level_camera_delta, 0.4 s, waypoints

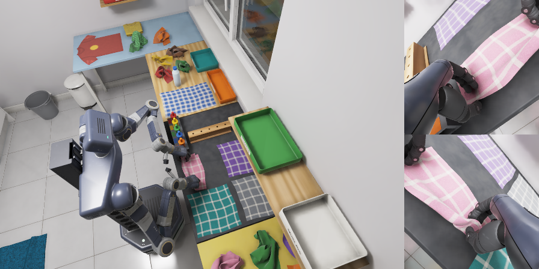R -137 1318 535, 0 100 1, 84 0 55, 0, tips 17 46 118, 22 61 123, 6 60 122, -10 40 63, -21 39 57. L -201 1322 712, 1 100 1, -99 1 -16, 24, tips 15 -29 124, 24 -68 126, 6 -67 125, -10 -40 66, -21 -39 59. Base. Camera 1338, -5 82 57, 100 6 0

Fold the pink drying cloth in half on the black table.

R500500500t502516494i499489497m500489497r500500496l500501496 L492502498500500501489t500494500i500504499m500508500r500500500l500500500 B500500500
